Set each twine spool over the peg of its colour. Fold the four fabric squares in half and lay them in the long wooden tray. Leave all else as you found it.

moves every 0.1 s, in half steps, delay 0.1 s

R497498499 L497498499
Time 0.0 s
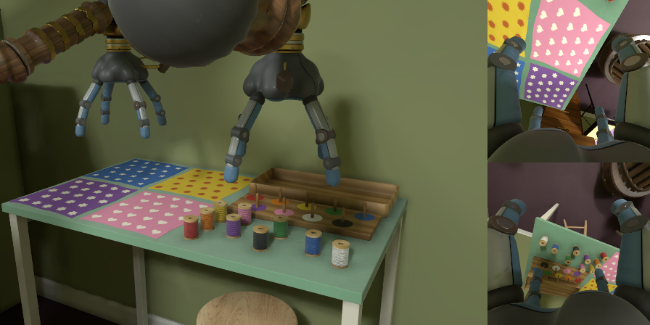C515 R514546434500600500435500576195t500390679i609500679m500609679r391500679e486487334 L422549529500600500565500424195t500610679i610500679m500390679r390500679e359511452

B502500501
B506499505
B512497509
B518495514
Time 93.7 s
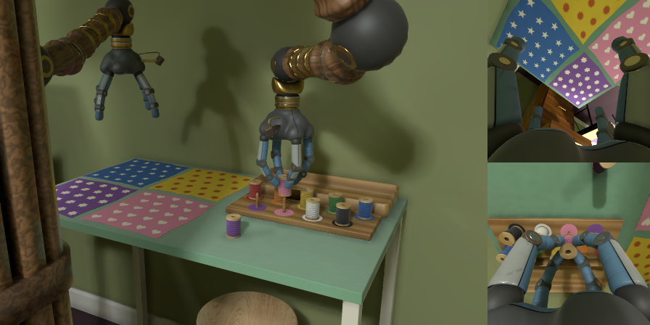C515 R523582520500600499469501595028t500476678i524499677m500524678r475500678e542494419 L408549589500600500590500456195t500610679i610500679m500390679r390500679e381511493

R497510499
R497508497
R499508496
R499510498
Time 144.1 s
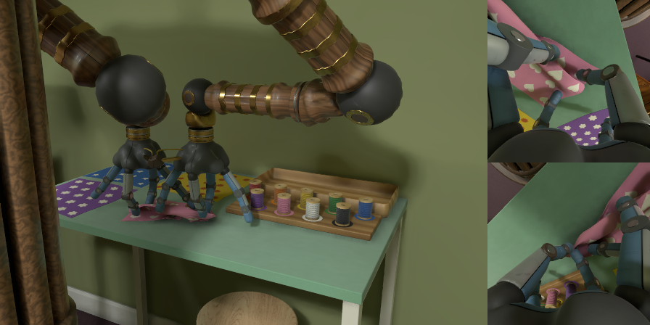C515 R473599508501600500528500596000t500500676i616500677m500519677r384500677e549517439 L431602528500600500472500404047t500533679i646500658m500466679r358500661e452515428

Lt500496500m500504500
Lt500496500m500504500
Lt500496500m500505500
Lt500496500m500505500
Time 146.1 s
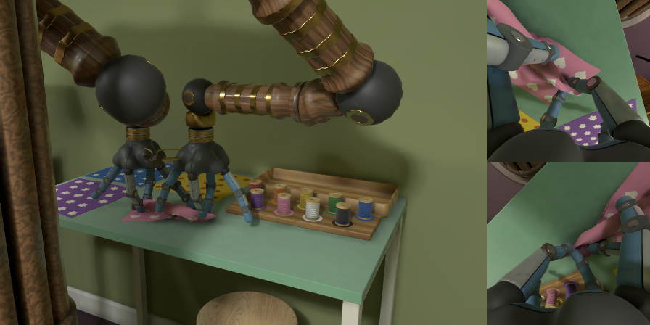C515 R473599508501600500528500596000t500500676i616500677m500519677r384500677e549517439 L431602528500600500472500404000t500510679i643500660m500490679r360500663e452515428

Li492500506m500524485r506500505
Li494500504r507500505
Li497500502r506500504
Lr504500503
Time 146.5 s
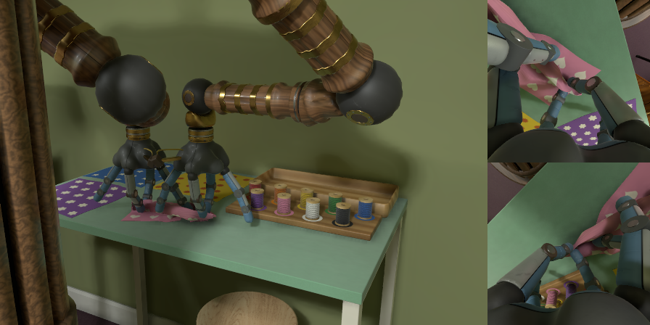C515 R473599508501600500528500596000t500500676i616500677m500519677r384500677e549517439 L431602528500600500472500404000t500509679i628500671m500490679r367500669e452515428

Li502500499r505500503
hold
Lr502500501
Lr503500502
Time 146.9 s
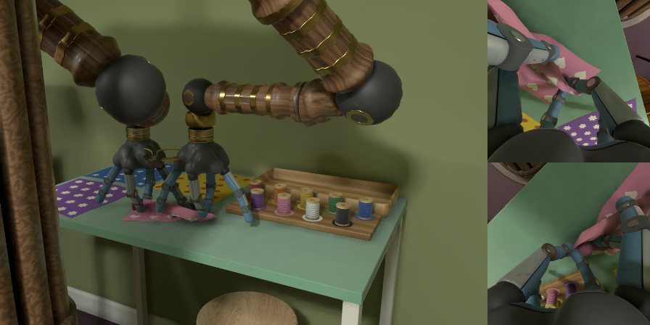C515 R473599508501600500528500596000t500500676i616500677m500519677r384500677e549517439 L431602528500600500472500404000t500510679i629500671m500490679r373500672e452515428

Lr504500502
Lr504500502
Lr502500501
R497496499 L498496501r502500501
R498492501 L498492501r503500501
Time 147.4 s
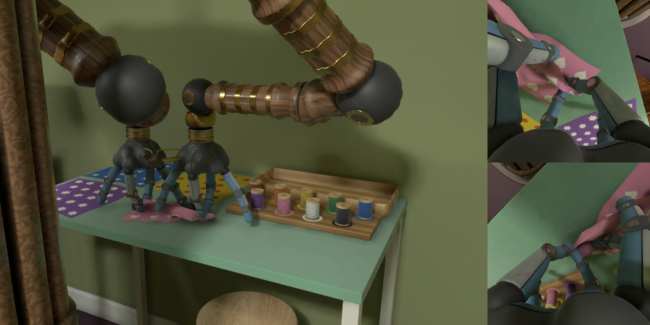C515 R473598508501600500528500596000t500500676i616500677m500519677r384500677e549517439 L431602528500600500472500404000t500510679i629500671m500490679r377500674e453515428

R498486501 L498486501
R498482501 L498482501r502500501
R500476500 L498476501r504500501
R500470500e507484508 L499472503
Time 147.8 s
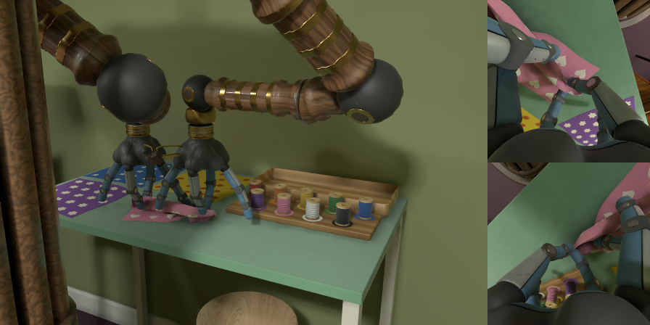C515 R473596508500600500528500596000t500500676i616500677m500519677r384500677e550516440 L431599529500600500473500404000t500509679i629500671m500490679r380500675e453515428

R498466501e508482510 L499466503r503500501
R499464503 L498464501r501500501
R499464503 L501462502500498500500
R500460500 L500460504
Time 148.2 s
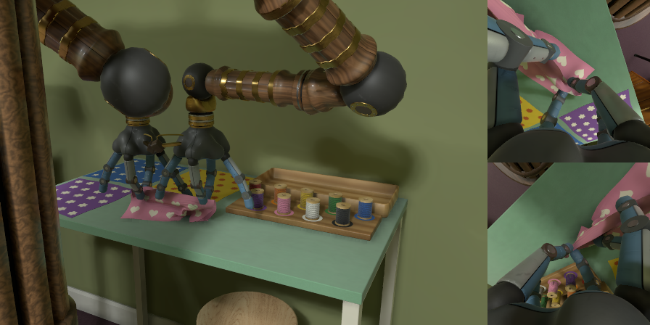C515 R473589509501600500528500596000t500500676i616500677m500519677r384500677e551513441 L431592529500600500472500404000t500510679i629500671m500490679r383500677e455512428

R500458500 L499460503
R501458502 L499458503
R499460503498500501500 L497458503
R499460503e509482512 L499460503
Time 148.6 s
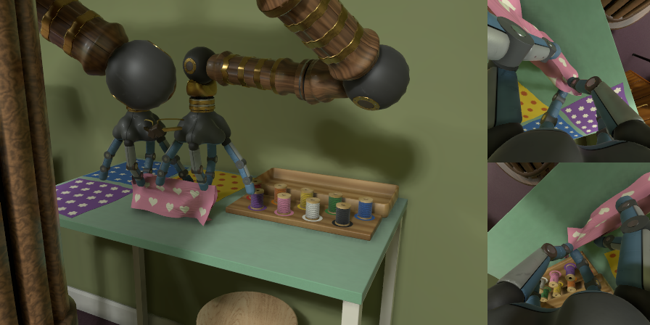C515 R474579509500600500527500596000t500500676i616500677m500519677r384500677e553510443 L432582530500600500473500404000t500510679i629500671m500490679r384500677e457509429

R500462500e509480512 L499462503e514482509
R500464500 L499462503
R498466501 L499466503
R499470503 L499470503
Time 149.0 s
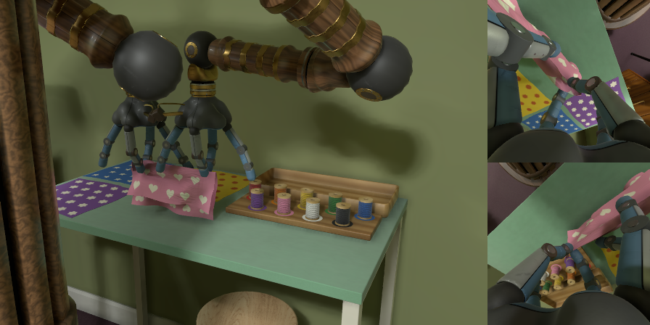C515 R474572510500600500528500596000t500500676i616500677m500519677r384500677e554507444 L432575531500600500473500404000t500510679i629500671m500490679r384500677e459506430

R499474503 L498476501
R497480499500498500500 L496480501501500502500
R497486499 L496484501
R498490501 L498490501
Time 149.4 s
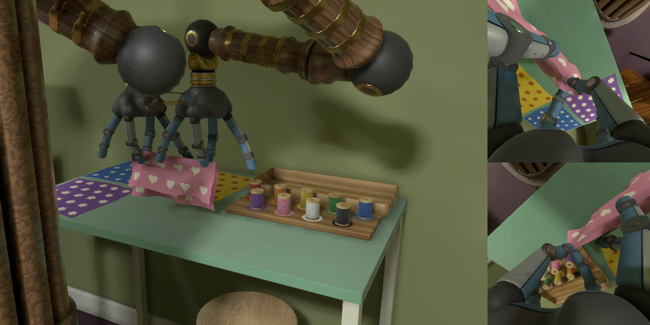C515 R474566510500600500527500596000t500500676i616500677m500519677r384500677e555505446 L432569531500600500473500404000t500510679i629500671m500490679r384500677e460504431

hold
R497498499
hold
hold
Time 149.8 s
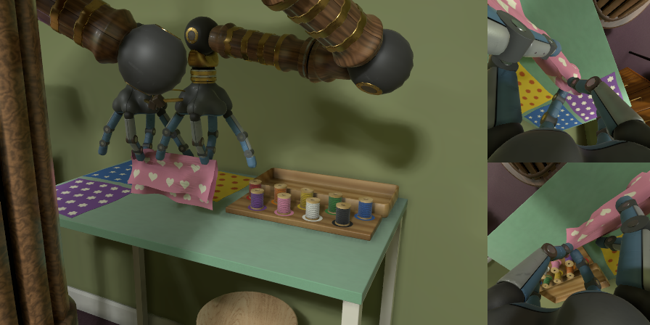C515 R474565510500600500527500596000t500500676i616500677m500519677r384500677e555505446 L432568532499600500473500404000t500510679i629500671m500490679r384500677e461504431

hold
hold
hold
hold
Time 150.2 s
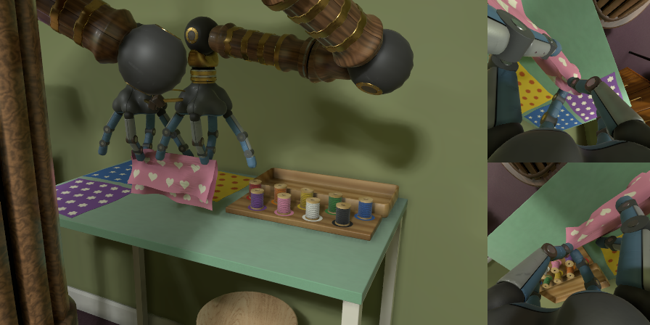C515 R474565510500600500527500596000t500500676i616500677m500519677r384500677e555505446 L432568532499600500473500404000t500510679i629500671m500490679r384500677e461504431

hold
hold
hold
hold
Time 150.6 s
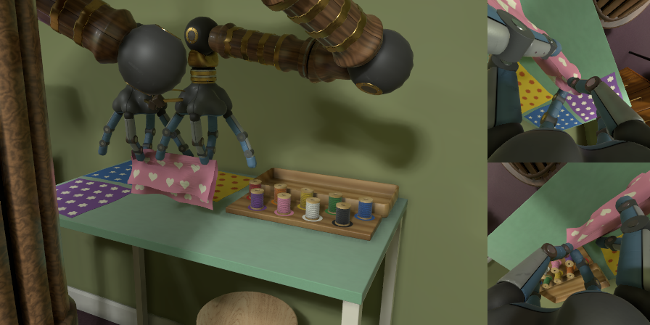C515 R474565510500600500527500596000t500500676i616500677m500519677r384500677e555505446 L432568532499600500473500404000t500510679i629500671m500490679r384500677e461504431

hold
hold
hold
hold
hold
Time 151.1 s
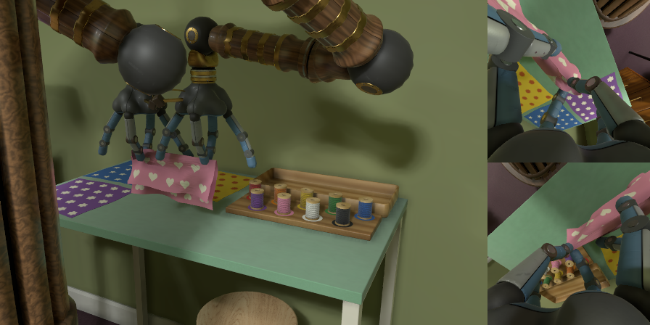C515 R474565510500600500527500596000t500500676i616500677m500519677r384500677e555505446 L432568532499600500473500404000t500510679i629500671m500490679r384500677e461504431

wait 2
R503496501 L502496499
R510492503502500499500 L507492502501500497500
R517486506504500499500 L517486506503500497500
R524482507504500499500 L527482509504500499500
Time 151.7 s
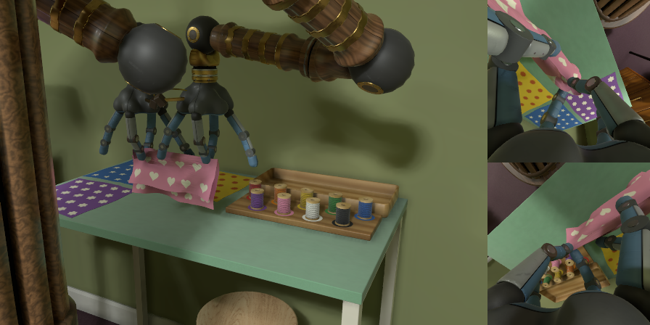C515 R476564511500600500527500596000t500500676i616500677m500519677r384500677e556504445 L433567532500600500473500404000t500509679i629500671m500490679r384500677e461503431

R534478510505502496500e520478490 L534480510506500498500
R539476512507502495500e523474487 L537478513507500495500
R545476515507500497500 L543474515507502495500
R548476518507500497500 L547476516507502495500
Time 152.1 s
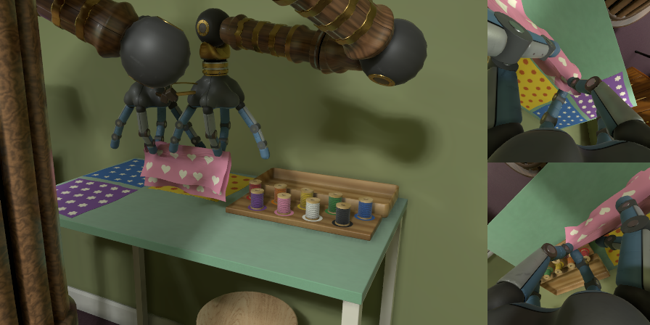C515 R485559514502600505527495596000t500500676i616500677m500519677r384500677e561499441 L442562535502600505473505404000t500509679i629500671m500490679r384500677e463500430

R550476519507500495500 L552478516507500495500
R550480519507500495500 L550482519507500495500
R550486517507500495500 L550486519507500495500e509484501
R550490517507500495500 L548490518509500494500e508486499
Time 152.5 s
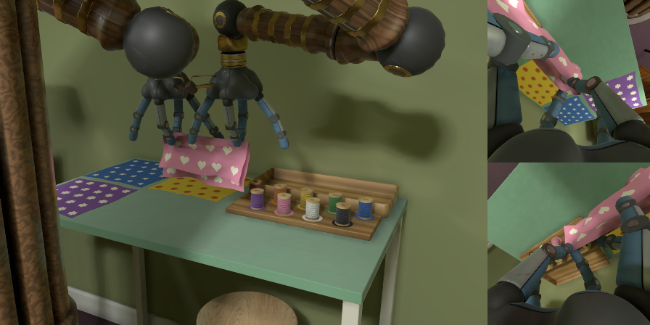C515 R495555518504599509527490596000t500500676i616500677m500519677r384500677e564496438 L453559539505599509473510404000t500509679i629500671m500490679r384500677e464497430

R550494517507500497500 L550494517509500496500
R550498519507500497500e518486474 L552496516507500497500
R555498519507500495500 L554498517507500495500
R559498519509500494500 L558500520509500494500
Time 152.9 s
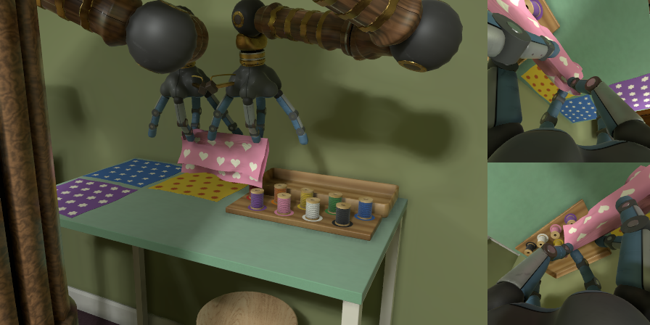C515 R507554522507599515527484595000t500500676i616500677m500519677r384500677e568493433 L465557543507599514473516405000t500509679i629500671m500490679r384500677e465495429

R562498521509500494500 L563500522509500494500
R565498522509500496500 L565498522509500494500
R567498523509500496500e512490471 L567498523509502494500
R570498524509502494500e512488476 L567498523510502494500
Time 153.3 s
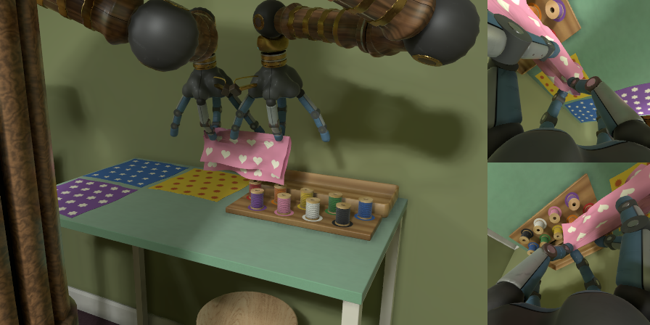C515 R523554528510597521526477594000t500500676i616500677m500519677r384500677e572490425 L481558549510597520474522406000t500509679i629500671m500490679r384500677e466494431

R568498525509502494500e511490478 L568498525510500494500
R567498523509500494500e508494477 L568500525509500494500
R568498525509500494500e508494477 L568498525509500494500
R566498525509500496500e506496483 L565498524509500494500
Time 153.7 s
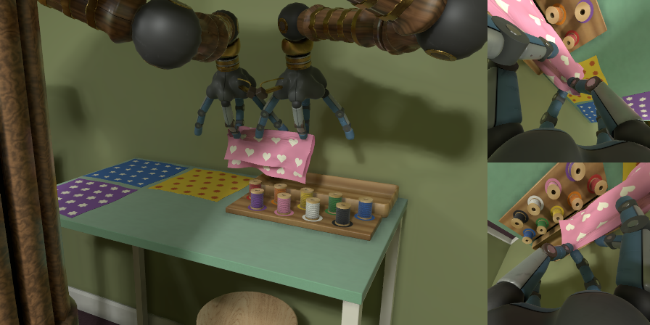C515 R537554533513596526526471592000t500500676i616500677m500519677r384500677e574489421 L495558554513596526475528408000t500509679i629500671m500490680r384500677e466493433

R563498524509500496500e505498485 L563498522509500494500
R561496523509500494500e504498488 L561498523509500494500
R556496521509500494500e502498493 L555498524509500494500
R551498521507500495500e500500496 L550498523509502494500
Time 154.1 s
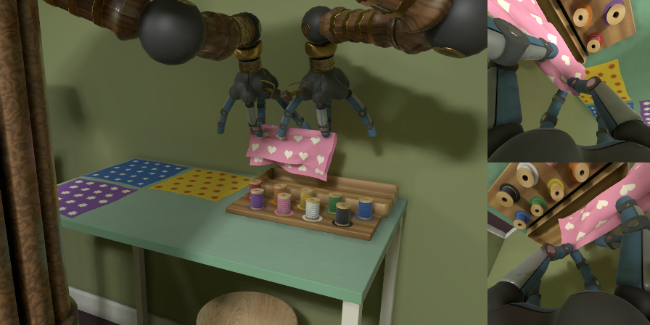C515 R553554539516594532524465590000t500500676i616500677m500519677r384500677e575487418 L510557560515594531476534409000t500509679i629500671m500490680r384500677e467492438

R547498520507500497500 L546498523507502495500
R540498521506500498500 L540500521505500496500
R536500520505500496500 L536500520505500496500
R534502521505500496500e499498509 L532502522507500495500
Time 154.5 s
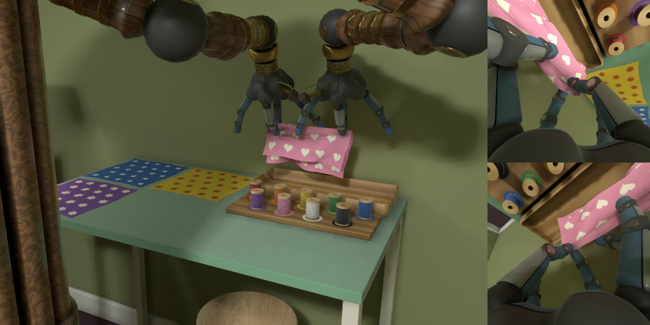C515 R564554544517592536524461589000t500500676i616500677m500519677r384500677e575487417 L522558565518592535476539411000t500509679i629500671m500490680r384500677e468492444

R532504522506500498500e498500507 L532506520
R533508519506502498500e497504508 L532510520506500498500
R532512520505500496500 L532510522505502496500
R530514520505500496500 L530514522505502496500
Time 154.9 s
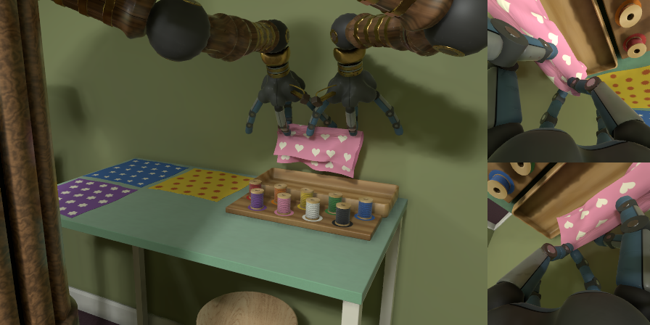C515 R573557550520590539523457587000t500500676i616500677m500519677r384500677e575487419 L531560571519590539477543413000t500509679i629500671m500490680r384500677e468492452

R530514520506500498500 L530516520505500496500e500498537
R530516520506500498500 L527518519505500496500
R528516517 L526516518
R524514516503500497500 L522516517504500499500
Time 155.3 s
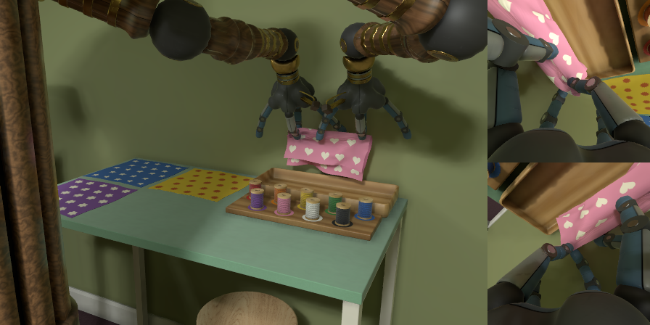C515 R579560554520589542522454586000t500500676i616500677m500519677r384500677e574489421 L537563576521589541478546414000t500509679i629500671m500490680r384500677e468492457

R521514515505500496500 L519516516506500498500
R519514514 L518514512
R515512511504500499500e495502515 L514510509503500497500
R510510509 L512508508
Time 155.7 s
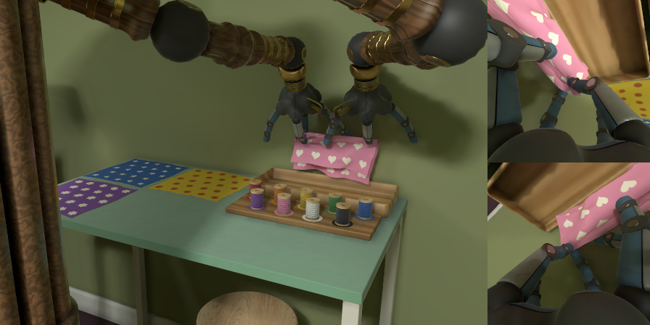C515 R585564558522587544522452585000t500500676i616500677m500519677r384500677e572491423 L543567579521587544478548415000t500509679i629500671m500490680r384500677e467492463

R508506503 L507506506
R503502503 L501502504
hold
hold
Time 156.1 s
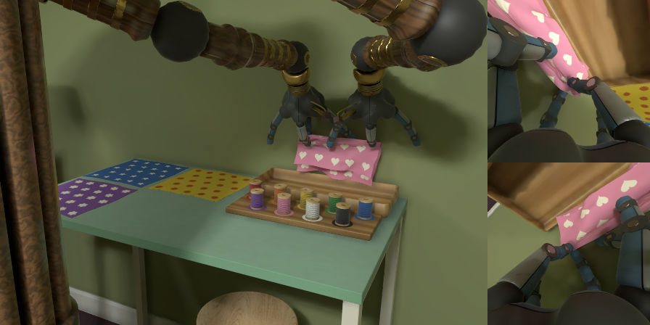C515 R588566560522587545521451585000t500500676i616500677m500519677r384500677e572491424 L545569581522587544479549415000t500509679i629500671m500490680r384500677e466493467

hold
hold
hold
hold
